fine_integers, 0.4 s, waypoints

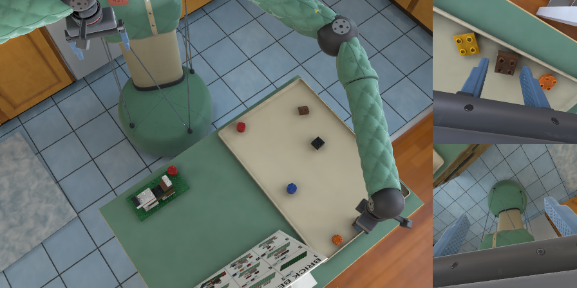R 490 -81 450, 0 0 -100, 0 -100 0, 110. L 1002 551 47, 0 0 -100, 60 -80 0, 47. Camera 1204 78 1335, -40 7 -91, 22 97 -3
48951,-8082,44961,31404,-8,76,11000,100209,55058,4743,-29788,-9886,6,4664

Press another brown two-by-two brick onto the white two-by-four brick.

48970,-8096,44958,31404,-11,73,11000,100167,54789,2344,-29788,-10168,39,4664
